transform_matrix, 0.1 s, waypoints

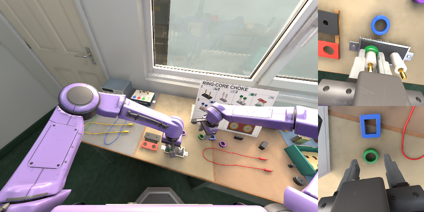R 447 -271 799, 0 0 -100, -99 -14 0, 52. L 372 -64 797, 0 0 -100, -26 -97 0, 25. Base. Head 0 47. Camera 127 1 1393, 68 0 -73, 0 -100 0
right matrix: 0.142 -0.990 0.001 0.447 -0.990 -0.142 0.000 -0.271 0.000 -0.001 -1.000 0.799; gripper: 0.052
left matrix: 0.965 -0.261 0.005 0.372 -0.261 -0.965 -0.004 -0.064 0.005 0.003 -1.000 0.797; gripper: 0.025
base: 0.000 0.000 0.000
head: 0.001 0.821

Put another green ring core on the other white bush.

right matrix: 0.141 -0.990 -0.004 0.449 -0.990 -0.141 -0.001 -0.272 0.000 0.004 -1.000 0.798
left matrix: 0.965 -0.260 0.011 0.372 -0.260 -0.965 0.000 -0.063 0.011 -0.003 -1.000 0.777
head: 0.003 0.820
